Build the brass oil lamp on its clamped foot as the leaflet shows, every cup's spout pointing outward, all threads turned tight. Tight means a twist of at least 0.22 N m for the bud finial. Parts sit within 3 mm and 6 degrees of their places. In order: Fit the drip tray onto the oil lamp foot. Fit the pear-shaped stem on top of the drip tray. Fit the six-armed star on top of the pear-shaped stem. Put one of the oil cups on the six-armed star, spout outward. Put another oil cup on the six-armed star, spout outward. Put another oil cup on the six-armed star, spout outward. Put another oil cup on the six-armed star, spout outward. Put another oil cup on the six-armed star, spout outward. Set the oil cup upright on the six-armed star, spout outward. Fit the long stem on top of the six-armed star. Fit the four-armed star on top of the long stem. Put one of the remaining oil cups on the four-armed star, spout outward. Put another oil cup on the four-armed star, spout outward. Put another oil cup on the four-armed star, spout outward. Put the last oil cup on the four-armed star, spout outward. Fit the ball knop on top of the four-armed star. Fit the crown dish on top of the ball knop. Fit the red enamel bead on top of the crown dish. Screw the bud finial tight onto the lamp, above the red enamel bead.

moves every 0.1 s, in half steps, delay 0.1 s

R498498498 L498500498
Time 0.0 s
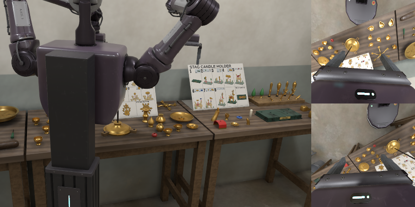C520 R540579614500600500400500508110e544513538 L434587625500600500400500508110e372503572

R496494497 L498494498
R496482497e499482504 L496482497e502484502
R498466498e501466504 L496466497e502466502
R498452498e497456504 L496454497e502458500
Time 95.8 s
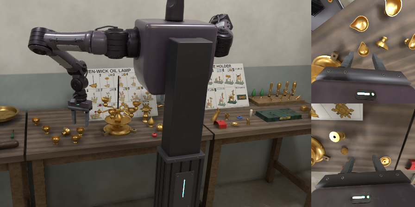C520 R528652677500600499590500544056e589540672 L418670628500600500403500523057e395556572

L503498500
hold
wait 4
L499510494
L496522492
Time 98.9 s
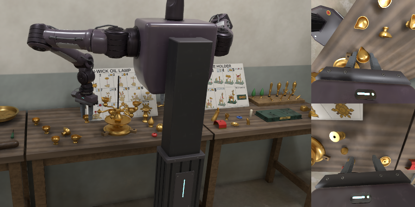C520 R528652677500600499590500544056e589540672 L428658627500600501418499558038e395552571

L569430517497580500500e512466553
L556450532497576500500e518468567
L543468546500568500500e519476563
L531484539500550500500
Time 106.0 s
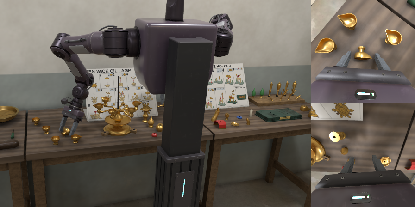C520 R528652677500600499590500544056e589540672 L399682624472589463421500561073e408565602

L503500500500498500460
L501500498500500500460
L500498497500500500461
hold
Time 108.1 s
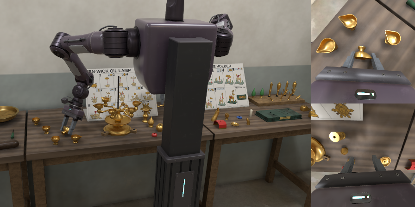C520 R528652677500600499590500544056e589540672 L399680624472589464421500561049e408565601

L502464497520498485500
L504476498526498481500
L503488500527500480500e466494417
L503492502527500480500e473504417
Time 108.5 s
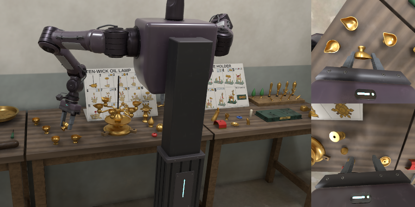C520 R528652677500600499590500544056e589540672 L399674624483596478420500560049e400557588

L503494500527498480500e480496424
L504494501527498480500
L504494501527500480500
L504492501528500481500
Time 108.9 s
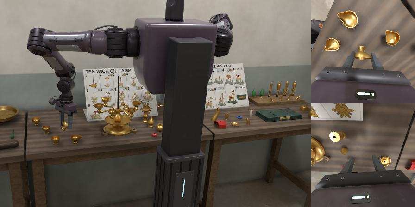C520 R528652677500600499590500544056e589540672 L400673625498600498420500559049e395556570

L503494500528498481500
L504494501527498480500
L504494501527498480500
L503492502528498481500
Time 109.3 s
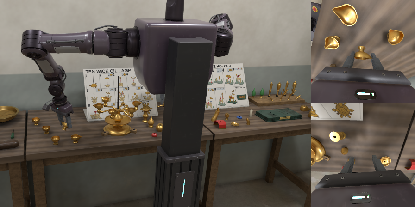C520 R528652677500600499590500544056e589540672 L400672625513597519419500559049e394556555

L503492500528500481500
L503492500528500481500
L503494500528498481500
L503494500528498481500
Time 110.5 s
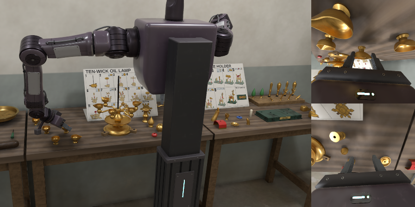C520 R528652677500600499590500544056e589540672 L400675625542567561418500557049e396561547

hold
hold
L503498500
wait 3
L501510498
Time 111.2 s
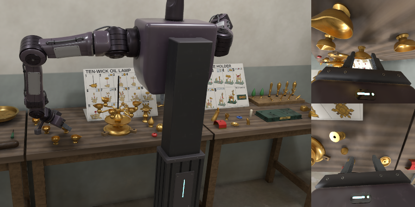C520 R528652677500600499590500544056e589540672 L400675625542567561418499557049e396561547

L501520498
L503520500
L503512500
hold
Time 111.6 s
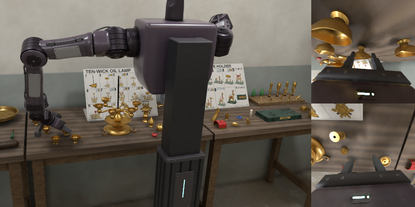C520 R528652677500600499590500544056e589540672 L400678626542567561418499557049e396563550

hold
L503498500500500500518
hold
hold
hold
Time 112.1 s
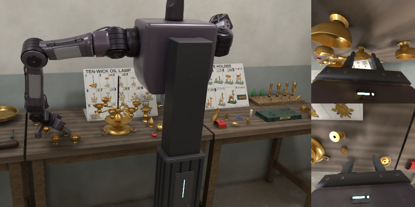C520 R528652677500600499590500544056e589540672 L400679625542567561418500557049e396564550

hold
hold
L501496496
L495488489
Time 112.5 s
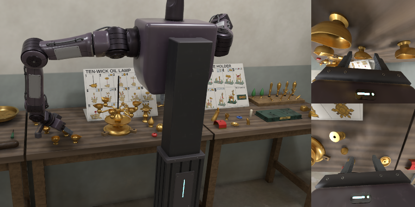C520 R528652677500600499590500544056e589540672 L400679625542567561418500557067e396564550

L490478480
L487470476498506503500
L490470476494514505500
L498476486486526512500
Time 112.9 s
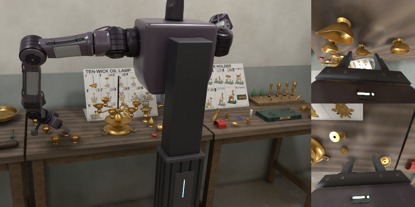C520 R528652677500600499590500544056e589540672 L398674621543569559420499559067e396560546

L505480496480538518500
L509482501478544524500
L509486501477548528500
L510486500479550529500
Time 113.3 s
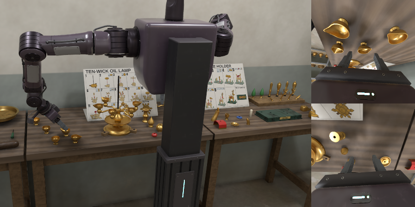C520 R528652677500600499590500544056e589540672 L398671620545582536440498580067e395557547

L510488500482552532500
L507490500486552534500
L506490502488550533490
L507492505492550536500
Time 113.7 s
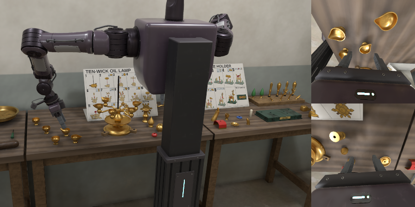C520 R528652677500600499590500544056e589540672 L399668621532594510475499597067e394555556

L507494505494548535500
L505496506498546533500
L505500506501542530500e503502517
L505508503502530521500e501514508
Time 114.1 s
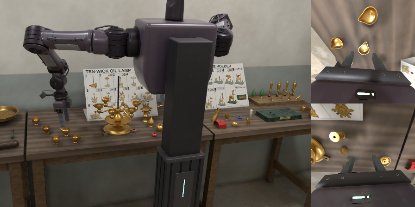C520 R528652677500600499590500544056e589540672 L400668622508600499511500599057e394553563

L504516501502516511500
L503512500501506506500
L502504501
hold
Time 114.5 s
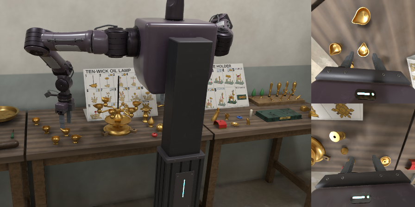C520 R528652677500600499590500544056e589540672 L400670623500600499522501597057e394555564

hold
hold
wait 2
L501510498502498501500
L501522498502496501500
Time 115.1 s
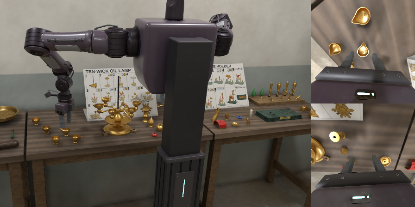C520 R528652677500600499590500544056e589540672 L400670623500600500522500598057e394555564

L502528497
L501530498
L503524500
L504516498
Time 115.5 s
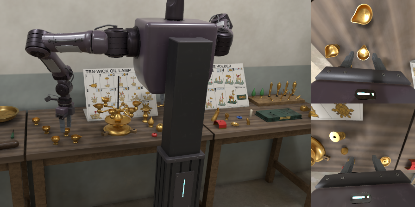C520 R528652677500600499590500544056e589540672 L400677623500600500520500598057e395558566

L503506500
L501500498
hold
L501498498500500500473
hold
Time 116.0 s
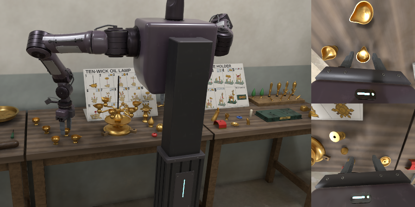C520 R528652677500600499590500544056e589540672 L400679623500600500520500598057e395559568

hold
hold
hold
hold
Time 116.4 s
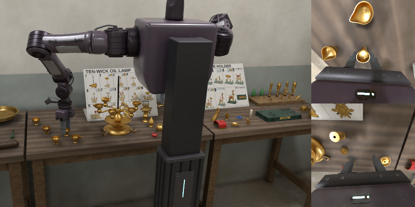C520 R528652677500600499590500544056e589540672 L400679623500600500520500598039e395559568

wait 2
L506480502500502500500
L511460505500506500500
L525438520502514501500
L542422535500524500500
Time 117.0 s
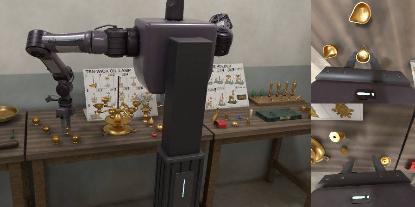C520 R528652677500600499590500544056e589540672 L401675623500600500523500597039e395557566

L559412552500538500500e502472536
L574410565500546500500e505470558
L580412570499550502500e514466574
L583416569497552500500
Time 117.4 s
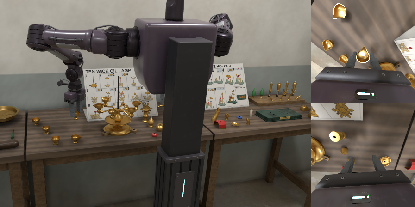C520 R528652677500600499590500544056e589540672 L413657634500600501547499588039e395551571

L588422570498554499500
L594430572500558500500
L599446571500562500500
L606464569500564500500e561466603
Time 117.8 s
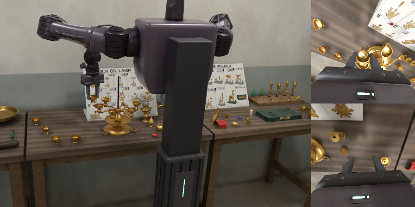C520 R528652677500600499590500544056e589540672 L432640651500600500579500561039e400544589

L613490562500568500500e573464601
L615514548500570500500e575482591
L603528535501560498500
L586530525501550498500
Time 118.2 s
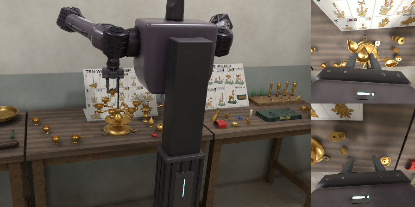C520 R528652677500600499590500544056e589540672 L456637664500600499599500513039e415538611

L558524515501536498500
L535516506503522500500
L516508502503510500500
L504500498500502500500
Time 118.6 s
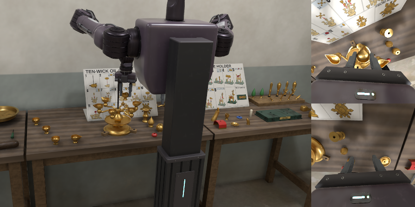C520 R528652677500600499590501544056e589540672 L470643669500600500599500484039e425540620

hold
hold
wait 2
L497500498
hold
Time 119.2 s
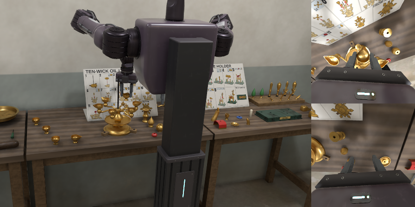C520 R528652677500600499590500544056e589540672 L471643669500600500599500483039e425541620

hold
L500498497
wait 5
L488500506
L478502514
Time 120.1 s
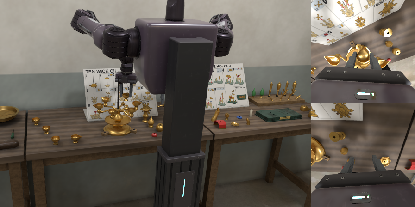C520 R528652677500600499590500544056e589540672 L470643669500600500599500483039e425541620

L481506513
L487510508
L493510503
L500508497
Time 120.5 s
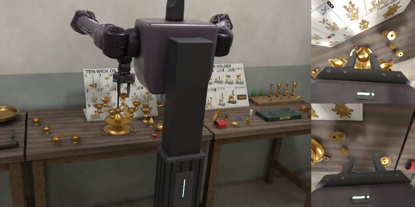C520 R528652677500600499590500544056e589540672 L466645672500600500599500483039e425542620

L502508497
L501510498
L498510499
L500510497
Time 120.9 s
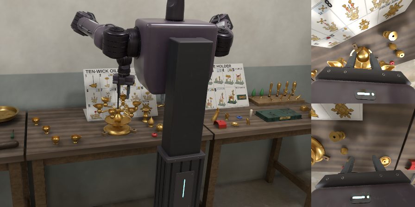C520 R528652677500600499590500544056e589540672 L467648672500600500599500483039e425543621

L500506497
hold
hold
L500498497500500500510
L500498497500502500509
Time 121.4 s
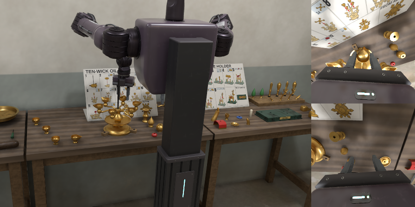C520 R528652677500600499590500544056e589540672 L466649672500600500599500483039e426544621

hold
hold
R498500499502500501500 L501496496
R487500501506496502500 L501484496
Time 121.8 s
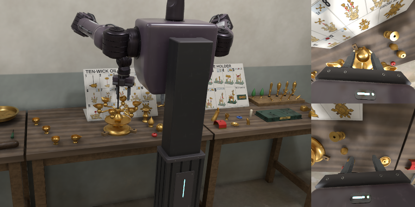C520 R528652677500600500590501544056e589540672 L466649672500600500598500482048e426544621

R475500504511490505500e495516504 L497468498500498500500
R453502508521482512500e497526505 L475464494503496500500
R436506513529474518500e484522506 L451468489506494499500
R421506514534468522500e474516506 L420476482508492499500
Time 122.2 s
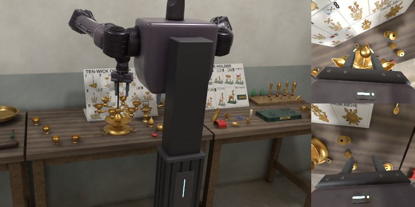C520 R520653679492599511585501553056e589543673 L463643671500600501599500484048e423540619

R412506516534468524500e478516504 L391482476510488500509
R415506513530468527500e485522504 L378490471511486498500
R426510511526472526500e500534500 L375498472511486498500
R451518507518480520500e509544501 L375506475512484501500
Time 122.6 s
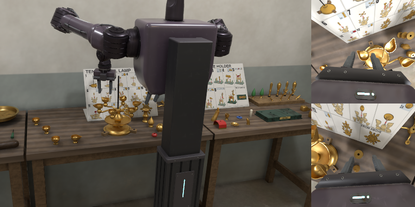C520 R502655683470591529569500572056e584547674 L439640666501600509600500494048e409538603

R478524504509490511500e504536501 L377514476512484501500
R493516503505496506500e501522498 L379522477512486501500
L376528477513484502500e472532433
L377534476513484502500
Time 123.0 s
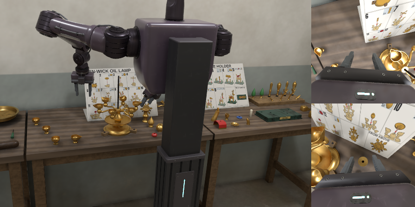C520 R497659684461586532564500577056e585554674 L411644662499598518600500505057e399541585

L380538475512486501500
L382538479513486502500e490534463
L383542478513484502500e494538474
L383544478512484504500e501530488
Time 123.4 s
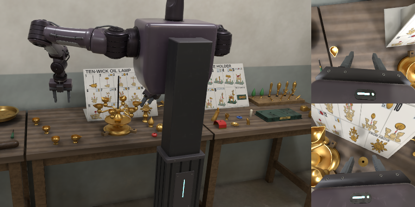C520 R497659684461586533564500577056e585554674 L384653657496596527599500517057e395549573

L385544479512486504500
L399544479510488503500
L416542484509490504500
L445536490508492503500
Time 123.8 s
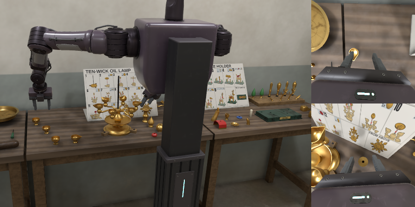C520 R497659684461586532564500577056e585554674 L359664652491594534596500527057e395555572

L474528496
L493514500502498501500
L503502500
hold
